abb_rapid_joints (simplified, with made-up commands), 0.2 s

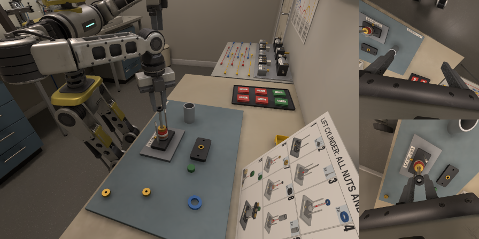R joints 99 64 -100 104 -87 87 -76, 432 -315 182, 0 0 -100, 91 42 0, 23. L joints 113 8 -83 82 -69 102 -102, 403 -26 359, 0 0 -100, 0 100 0, 110. Torso joints 429. Base. Camera 553 -843 526, -8 80 -60, 100 7 -5
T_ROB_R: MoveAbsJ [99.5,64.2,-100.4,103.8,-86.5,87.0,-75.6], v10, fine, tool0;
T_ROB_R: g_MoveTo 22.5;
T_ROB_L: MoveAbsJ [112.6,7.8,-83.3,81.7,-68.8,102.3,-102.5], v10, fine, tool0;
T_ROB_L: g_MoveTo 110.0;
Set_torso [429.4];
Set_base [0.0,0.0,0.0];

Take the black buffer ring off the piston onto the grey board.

T_ROB_R: MoveAbsJ [100.5,64.1,-99.7,103.5,-85.6,88.7,-75.6], v60, fine, tool0;
T_ROB_R: g_MoveTo 0.3;
